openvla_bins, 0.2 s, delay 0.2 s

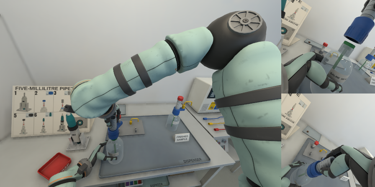R -114 119 382, -7 88 47, 24 -44 86, 20, tips 13 23 104, 18 56 105, 3 55 105. L -132 278 465, 89 15 42, 31 47 -83, 75, tips 13 3 104, 18 -86 105, 4 -83 105. Base. Head -25 18. Camera 542, 8 -88 -47

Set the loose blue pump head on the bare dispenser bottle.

127 135 132 128 128 128 17 128 128 128 128 128 128 128 128 128 128 128 128 128 128 128 189 128 128 128 128 128 128 128 128 128 128 128 128 128 128
